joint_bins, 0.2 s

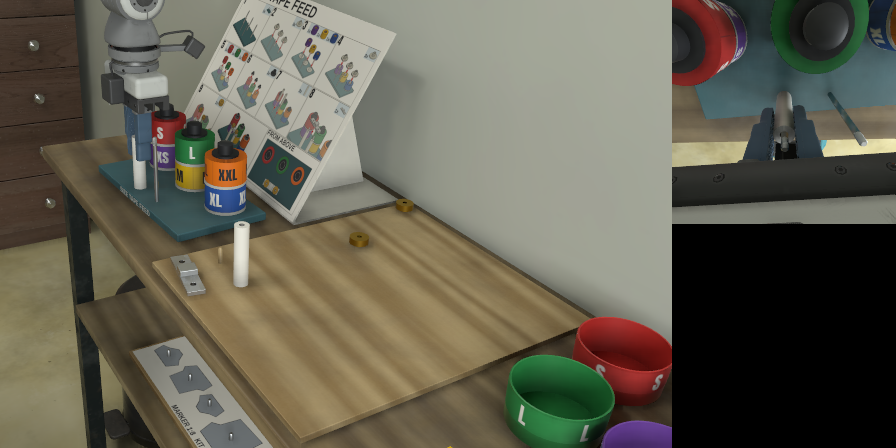R joints -5 29 140 0 11 1, 393 30 894, 0 0 -100, 8 -100 0, 18. Torso joints 571. Camera 41 -984 1319, 51 73 -45, 84 -54 7

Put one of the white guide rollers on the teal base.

128 128 128 128 128 128 73 128
